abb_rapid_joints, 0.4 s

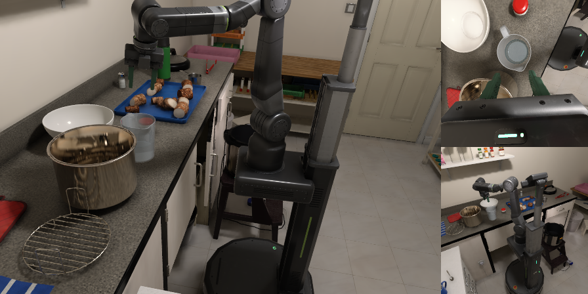R joints -35 17 74 -12 85 107, 492 171 1275, 18 -13 -97, -94 -33 -13, 55. Torso joints 530. Base. Camera 154 1137 1640, 7 -86 -50, -99 -11 6
MoveAbsJ [-35.4,16.8,74.4,-12.4,84.9,107.3], vmax, fine, tool0;
g_MoveTo 55.1;
Set_torso [530.4];
Set_base [0.0,0.0,0.0];

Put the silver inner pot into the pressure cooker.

MoveAbsJ [-40.4,21.6,72.2,-2.7,75.4,98.7], vmax, fine, tool0;
